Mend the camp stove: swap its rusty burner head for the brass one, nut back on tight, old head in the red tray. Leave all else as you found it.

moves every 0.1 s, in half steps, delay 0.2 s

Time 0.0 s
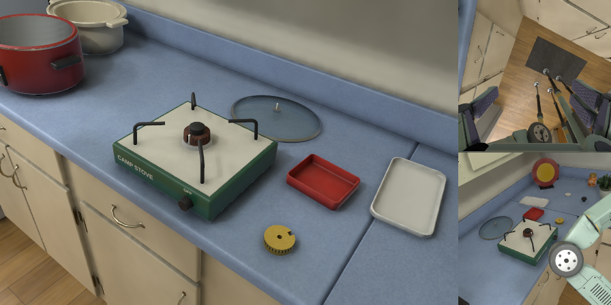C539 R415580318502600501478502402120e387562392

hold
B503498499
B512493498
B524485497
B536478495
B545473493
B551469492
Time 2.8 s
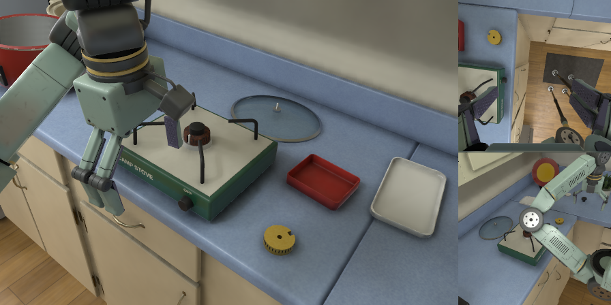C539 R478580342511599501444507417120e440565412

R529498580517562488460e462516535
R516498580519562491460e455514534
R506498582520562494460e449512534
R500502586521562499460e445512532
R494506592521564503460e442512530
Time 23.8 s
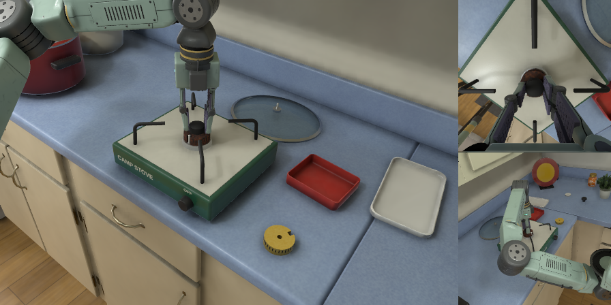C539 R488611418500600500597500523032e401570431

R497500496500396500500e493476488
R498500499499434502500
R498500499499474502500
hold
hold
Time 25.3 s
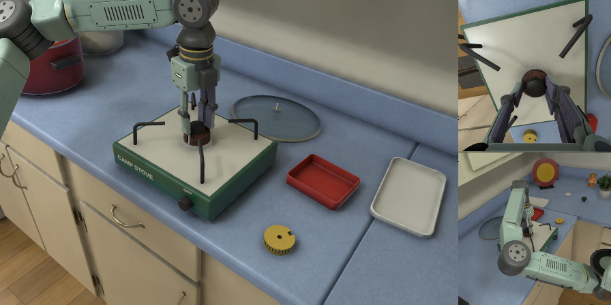C539 R488611418500600500581500559041e401571431

R500502500500608500500
R500500500500612500500e506518507
R500500500502612501500
R500500500502610501500e500500500
R500502500500610500500e500500500
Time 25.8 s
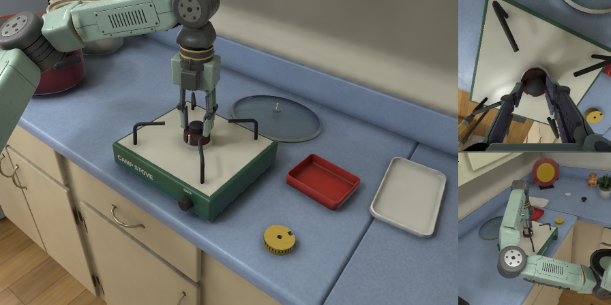C539 R488611418500600500593500464041e404579434

R500500500500612500500e497502501
R500500500500612500500e497500501
R500500500500612500500e500500500
R500500500500610500500e496494498
R500500500500608500500
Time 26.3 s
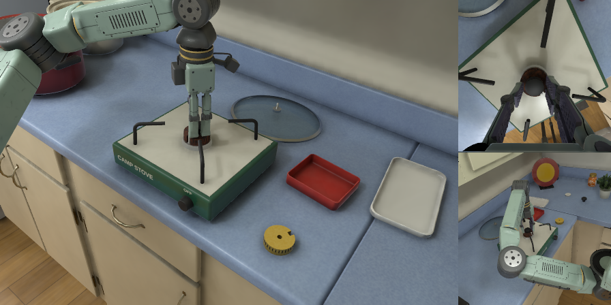C539 R488611418500600500520500402041e404579434

R500500500500610500500e498498499
R500500500500610500500e500500500
R500500500500612500500e497490496
R500500500500610500500
R500500500500610500500e498500499
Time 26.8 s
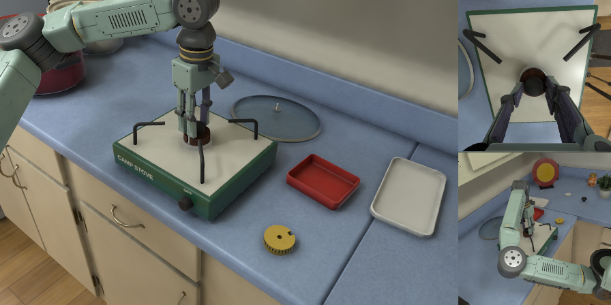C539 R488611418500600500429500430041e404579434

R500500500500608500500e498498499
R500500500500612500500e502502501
R500500500500610500500e500500500
R500500500500608500500e500498500
R500500500500608500500e496494498
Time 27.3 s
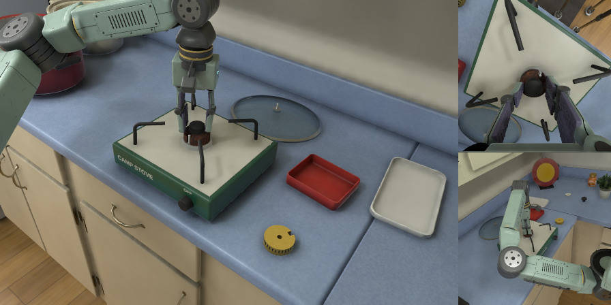C539 R488611418500600500403500522041e404580434

R500500500500604500500
R500500500500566500500
hold
R500500500
R500500500500500500460
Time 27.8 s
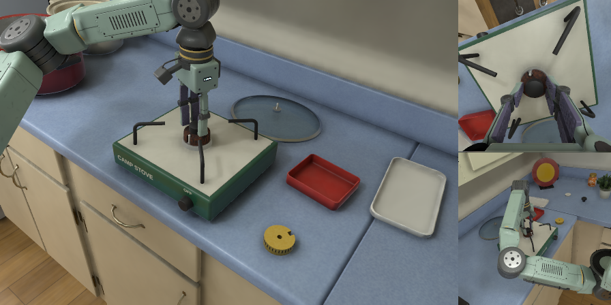C539 R488611418500600500447500585041e404581434

hold
hold
hold
hold
hold
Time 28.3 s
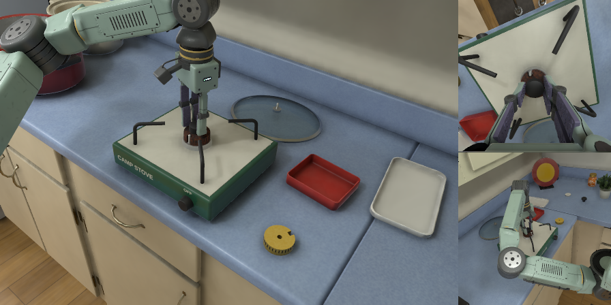C539 R488611418500600500447500585033e404581435

R499500502502492501500
R499500502502456501500
R499500502500414500500
R499500502500392500500e483458485
R499500502500390500500
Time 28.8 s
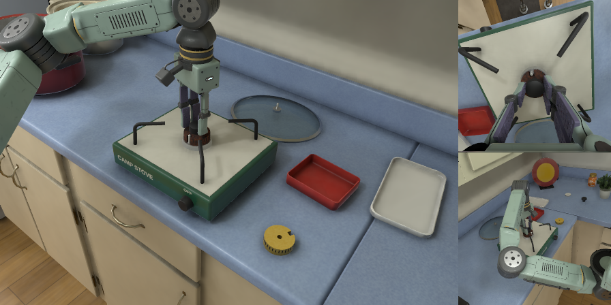C539 R488611418500600500431500572032e404580434

R499500502500388500500
R497500501500388500500e495482491
R496500503499388502500
R496500503499390502500e500500500
R495500502500388500500e498498499
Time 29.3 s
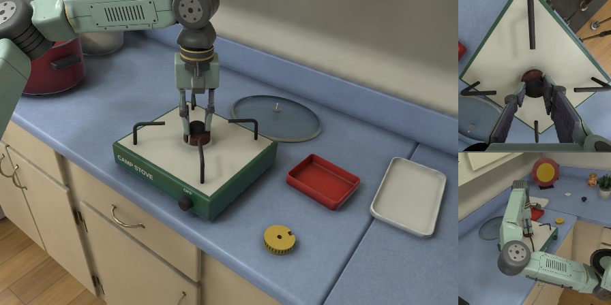C539 R488611417501600500402501481032e401571431

R495500502499390502500e501504503
R495500502499390502500e499494497
R496500500499388502500e500500500
R494500499499390502500e500500500
R494500499499386502500e503506504
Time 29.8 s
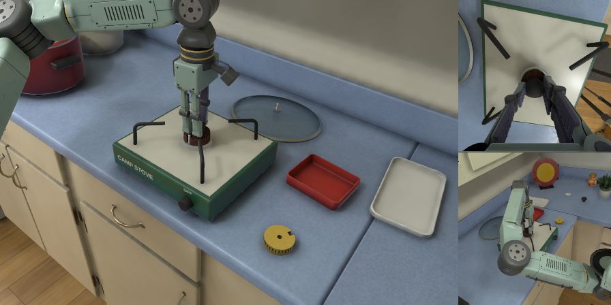C539 R489611418501600500461501408032e401570431

R494500499499386502500e500498500
R494500499496388503500e502502501
R495500497497388501500e499496497
R495500497497390501500e500502500
R495500497497386501500e498498499
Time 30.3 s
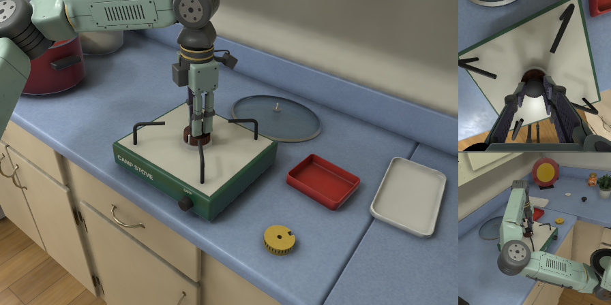C539 R488611418501600500557500418032e401570431

R495500497497388501500e499502502
R495500496497388501500e501506503
R497500496498390499500e499504502
R497500496498390499500e499502502
R497500496500390500500e498498499
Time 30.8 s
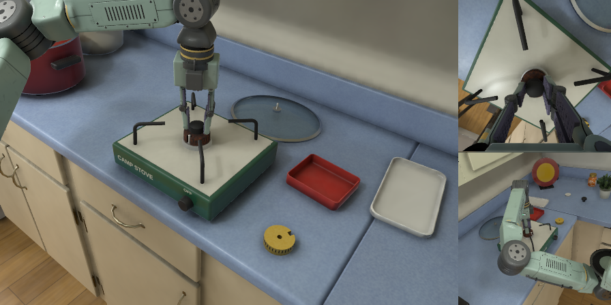C539 R488611418500600500600500503032e401571431

R497500496500390500500
R499500497498396499500
R499500497500430500500
hold
hold
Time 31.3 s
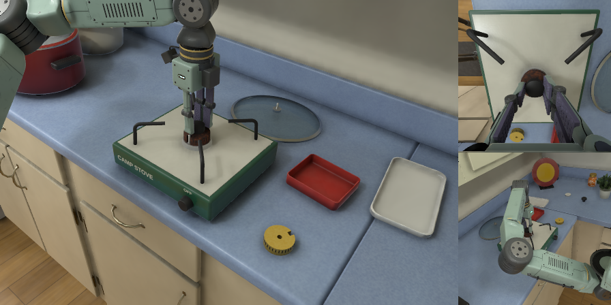C539 R488611418500600500556500583032e400567429

R499500497500500500500
R499500497500500500510
R499500497500500500509
hold
hold
R500500500500508500500
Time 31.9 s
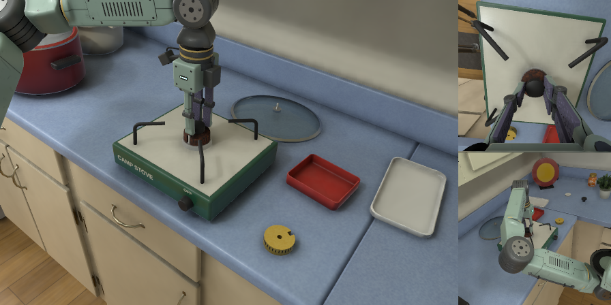C539 R488611418500600500551500586037e399566428

R500500500500546500500
R500500500500588500500e512540521
R502500501500610500500
R502500501500614500500
R500500500500616500500
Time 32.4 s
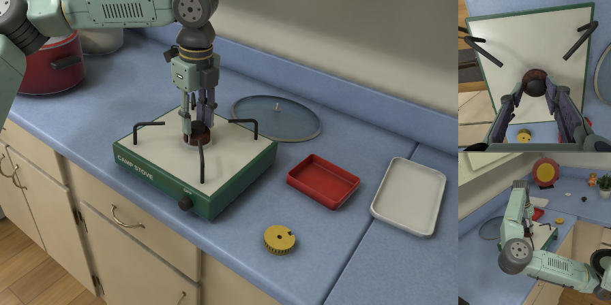C539 R488611418500600500576500565041e400569430

R498502499500616500500
R500502500500616500500e509522509
R500500500502614501500e505510503
R500498500502614501500e501498498
R500500500500614500500e500500500
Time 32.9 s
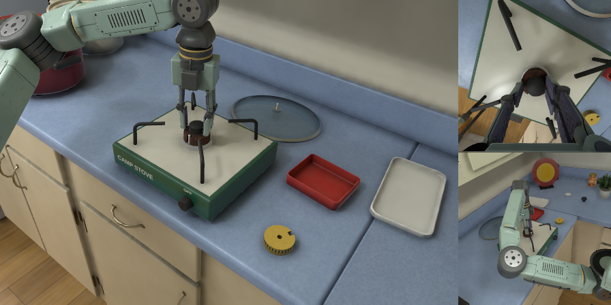C539 R488611418500600500595500468041e403579434

R500500500500614500500e501506503
R500502500500614500500e502502501
R500500500500616500500e500500500
R500498500500616500500e496494498
R500500500500616500500
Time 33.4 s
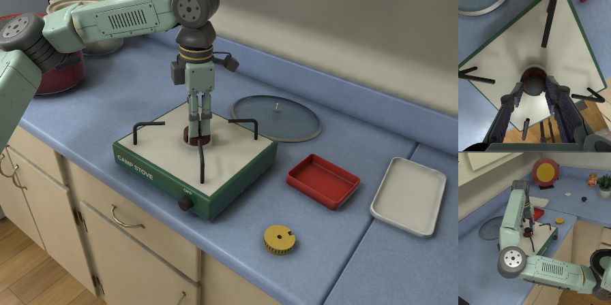C539 R488611418500600500522500402041e404579434

R500500500500616500500e500500500
R500502500500612500500e500500500
R500500500500614500500e497490496
R500500500500614500500
R500500500500616500500e496494498
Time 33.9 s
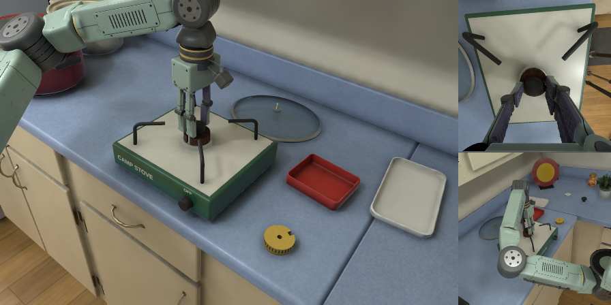C539 R488611418500600500427500432041e404579434

R500500500500616500500
R500498500500616500500e498496499
R502500501500612500500e500500500
R500500500500616500500e496494498
R500500500500616500500e498500499
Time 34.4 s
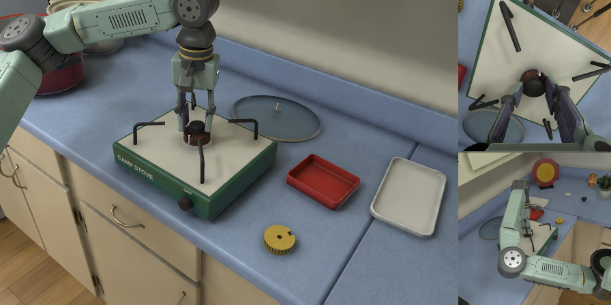C539 R488611418500600500404500528041e404580434

R500500500500616500500
R500500500500612500500e508520506
R500502500500606500500e502502501
R500500500500568500500
hold
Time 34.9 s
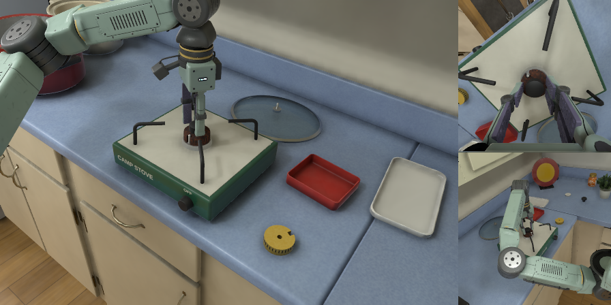C539 R488611418500600500476500597041e405581435

hold
R500500500501500498460
hold
R500500500
hold
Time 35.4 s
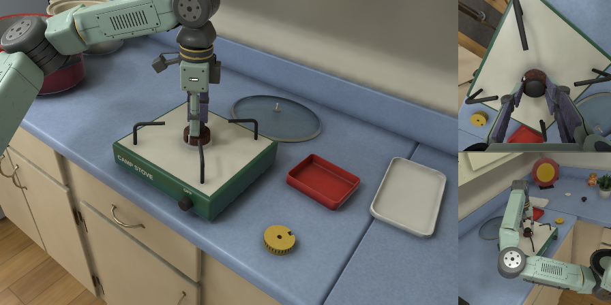C539 R488611418500600500506500600040e404581435

hold
hold
R500500500499492502500
R501500498499456502500
R501500498500418500500
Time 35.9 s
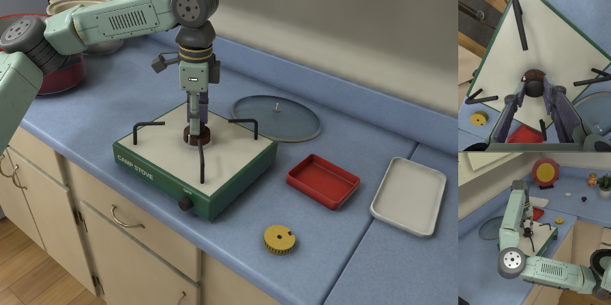C539 R488611418501600500506500600032e404581435

R500500500500400500500e484462486
R500500500500394500500
R500500500500392500500
R500500500500392500500
R499500502500392500500e494486495
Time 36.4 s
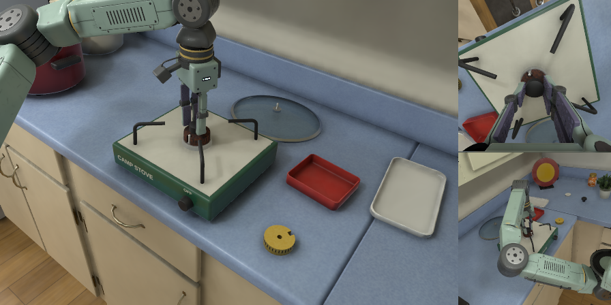C539 R488611418500600500442500582032e402574432

R499500502500390500500e498496499
R499500502500390500500e499504502
R497500501500394500500e500510504
R496500503500396500500e498506504
R496500503500394500500e496504503
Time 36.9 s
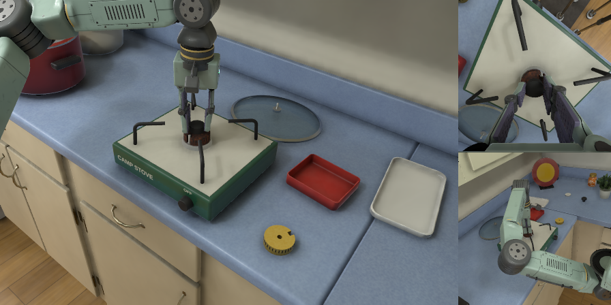C539 R488611417500600500400500497032e401570430

R495500502500392500500e496500500
R495500502500392500500e496504503
R495500502500392500500e496500500
R493500501500394500500e497502501
R494500499500392500500e496498498
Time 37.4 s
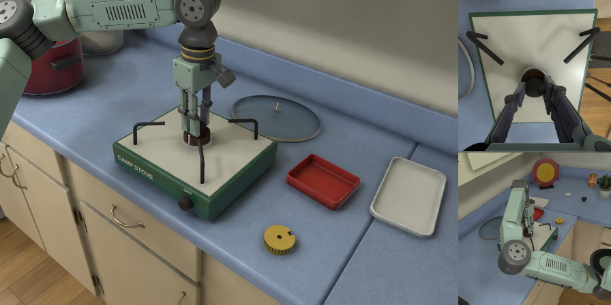C539 R489611418500600500445500417032e401571431

R494500499499392502500e499502502
R494500499499392502500e500498500
R495498497499394502500e500500500
R495498497499394502500e501496498
R495498497499394502500e503500499
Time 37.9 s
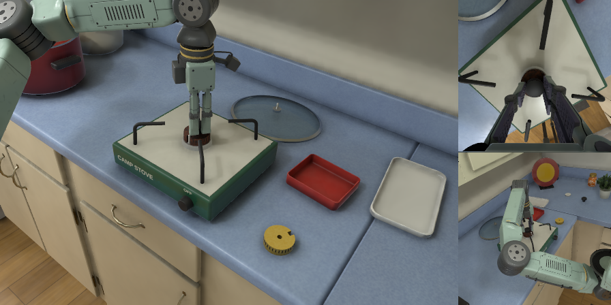C539 R488611418501600500537500407032e401571431

R495496497499392502500e501498498
R495496497499392502500e502502501
R497494496497394501500e501496498
R497496496497400501500e501496498
R497498496499438502500
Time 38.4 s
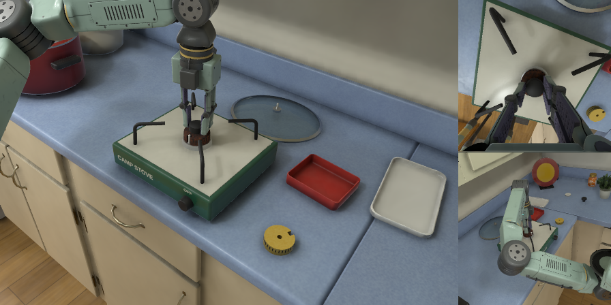C539 R488611418501600501597499477032e401570430

R496498498499476502500
hold
hold
R496484494500506500500
R493472490500512500500
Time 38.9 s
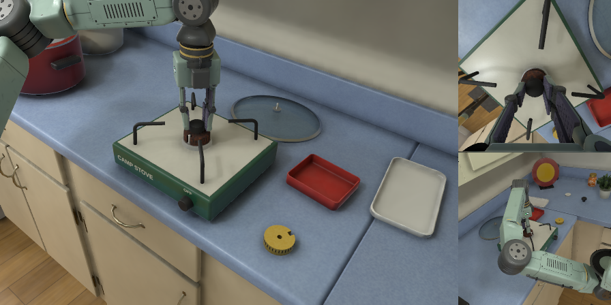C539 R488610418500600500597500526032e400569430

R482472476500522500500e497500501
R474486466500530500500
R467496458499534502500
R466498455499534502500
R468506456500534500500
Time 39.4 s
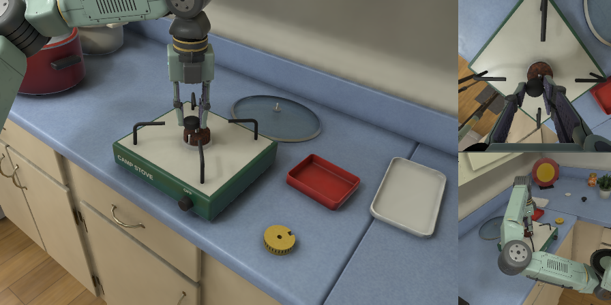C539 R485606414501600500599499512032e399569430

R470516460500534500500
R475530468499536502500
R485542480499534502500
R493548490499530502500
R499542497500524500500
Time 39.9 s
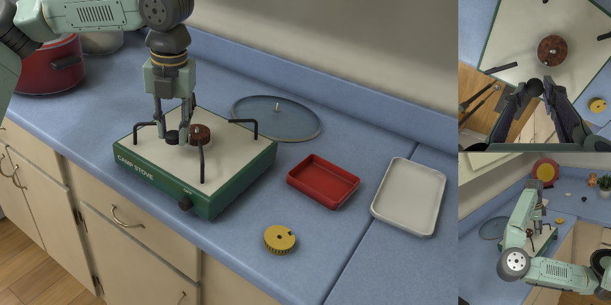C539 R477609403500600501598500481032e395573432

R500532500500514500500
R500522500
R500512500
R500504500
hold
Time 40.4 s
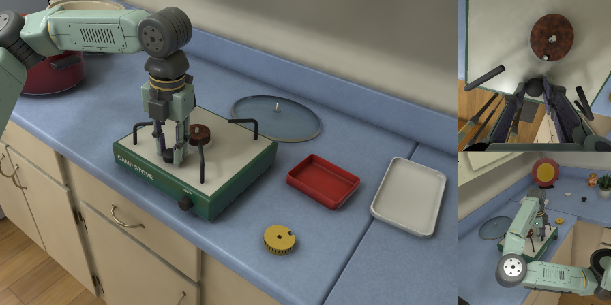C539 R476619402500600500593500463032e395579435

R500504500500500500500
R500504500500500500512
R500502500
R500496500
R500472500504504497500e502492496
R501446503510510493513e502482492
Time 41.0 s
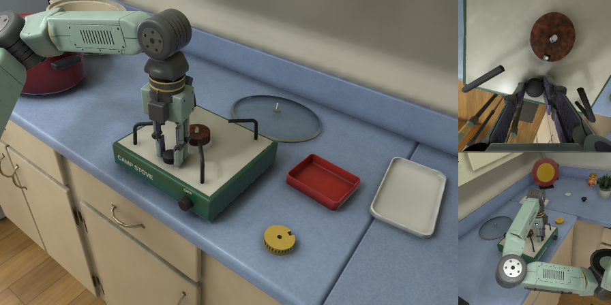C539 R476620402500600500593500463036e394579435

R505428509516516490500
R514426518521522488521
R531446539524526487500
R544474556524526487500
R541506554520518490500
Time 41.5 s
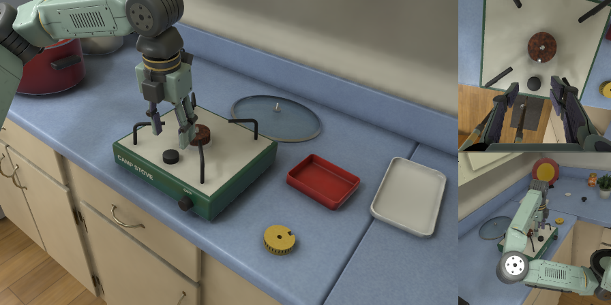C539 R477606404507599510589498453063e394574432

R528520540517514492500
R513518519
R504508506504502497500
hold
hold
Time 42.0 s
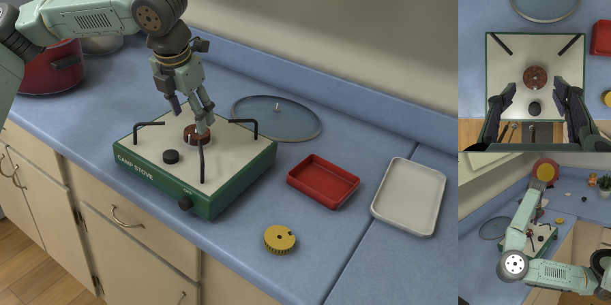C539 R485605414517596523580500440068e395575433

R506518505
R513536510
R512542512
R508536511
R507528508
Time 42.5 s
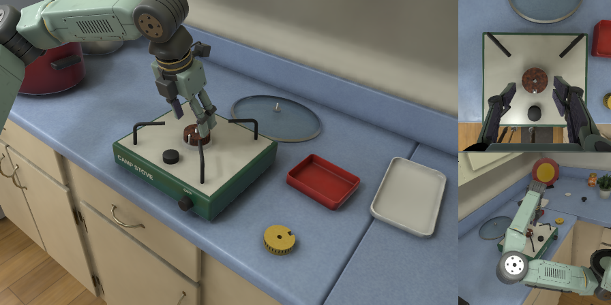C539 R486609415518596524580500440068e395576434

R506524505
R503514504
hold
hold
R500500500500500500460
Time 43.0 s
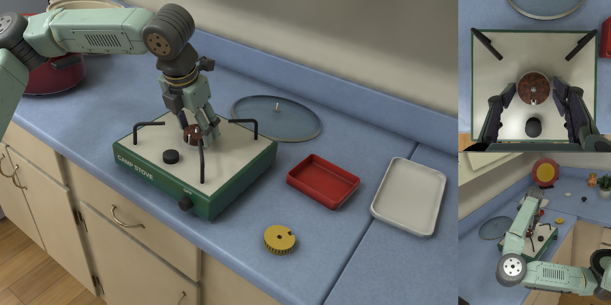C539 R488616417518596524580500440068e396580435

R500500500500500500460
R500500500500500500460
R500500500500500500460
R500500500500500500460
R500500500500500500490
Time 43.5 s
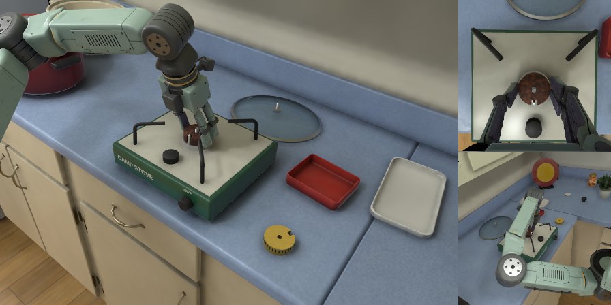C539 R488616417518596524580500440057e396580435

R500500500500500500490
R500500500500500500490
hold
hold
R500478500
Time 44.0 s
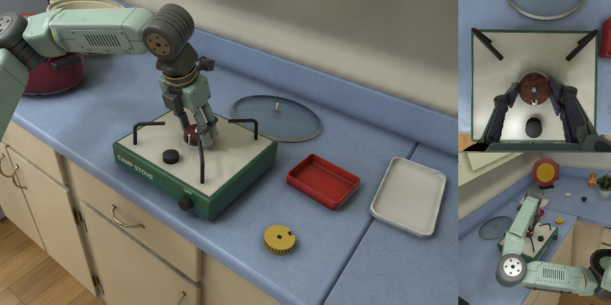C539 R488616417518596524580500440056e396580435

R500456500e507486494
R501438498500502500500
R510434498500504500500
R535428492500510500500
R562428485499518502500
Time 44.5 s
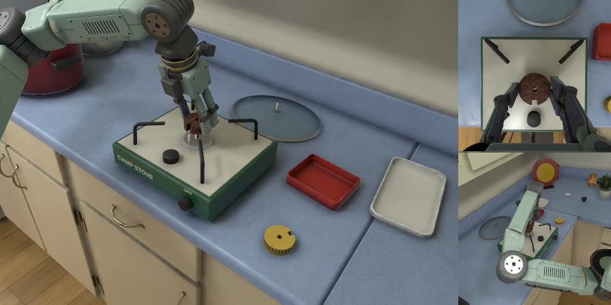C539 R488607417518596523579500439056e397577434

R586448481499522502500
R599474478500522500500
R606490477501522498500
R609498476501522498500
R608504477501522498500
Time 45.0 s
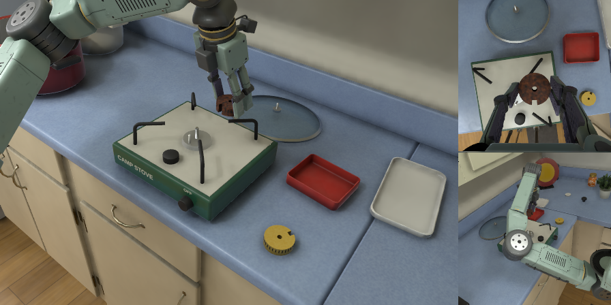C539 R508594413520596519568500427056e414570428

R606510477501522498500
R606518477502522496500
R606528477502522496500
R601544479502522496500
R591558481502522496500
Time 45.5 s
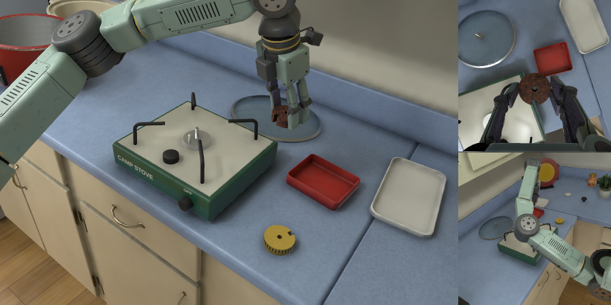C539 R536596407523596514552500415056e438571417

R576576485502522496500
R556588489501522498500
R534586494501518498500
R516572499501512498500e500548520
R504544500499508497500e496532518
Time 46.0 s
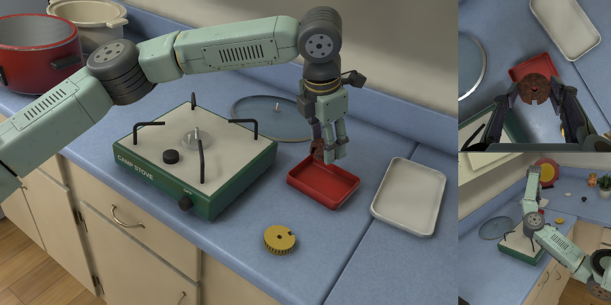C539 R556614402526596510534500406056e453580410

hold
hold
hold
hold
hold
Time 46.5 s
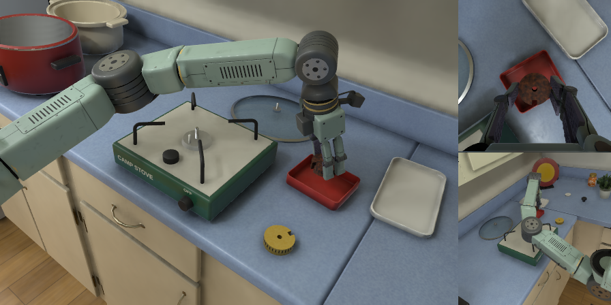C539 R557622402528596509530500405056e454587413

R506518505
R514540509
R514554509
R507554503
R501540503
R500526500
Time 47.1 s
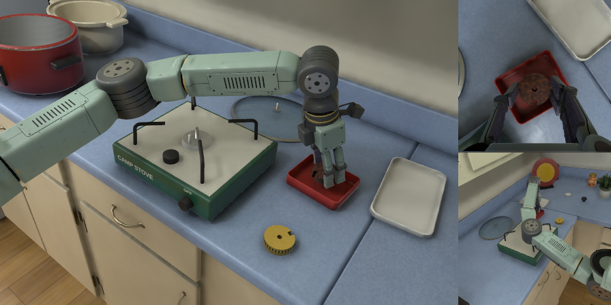C539 R559630404528596509530500405056e455590413

R500512500
hold
hold
R500502500500500500510
R500496500500500500509
R498472499
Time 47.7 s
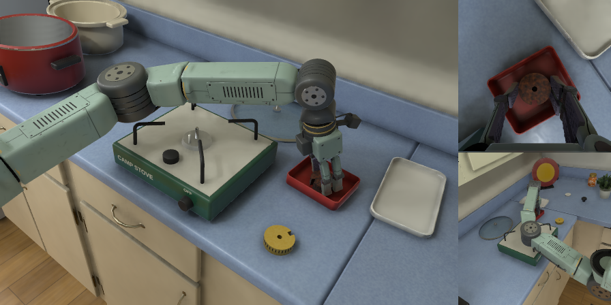C539 R559635404528596509530500405056e454593414

R494446493500498500500
R482444476496486503500
R470458455490474507513
R462474445487468509500
R460486444489466510500
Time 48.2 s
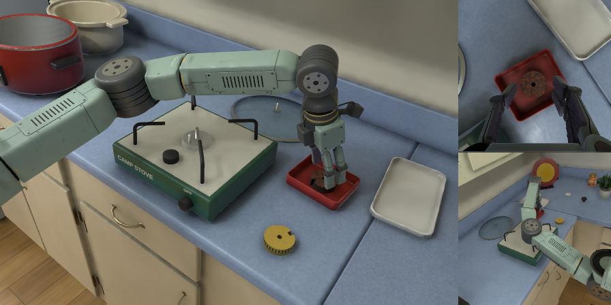C539 R557627402527596509534499406065e454589413

R460494444489464510500
R459496441489464510500
R459498441490466513500
R459500441490464513500
R461502442492464512500
